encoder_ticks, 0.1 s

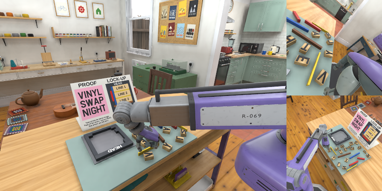R joints -52 80 105 -19 -110 149, 411 348 84, 2 3 -100, -14 -99 -4, 32, tips 15 13 122, 15 82 123, 7 36 87, -9 31 78, -18 32 71. Torso joints 708. Base. Camera -48 597 550, 83 -40 -38, -43 -90 1
1460,2961,105,1836,797,3739,32,15,13,122,15,82,123,7,36,87,-9,31,78,-18,32,71,708,0,0,2048

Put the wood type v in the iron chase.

1470,2942,111,1842,787,3752,32,15,13,122,15,83,123,7,36,87,-9,31,77,-18,32,71,708,0,0,2048
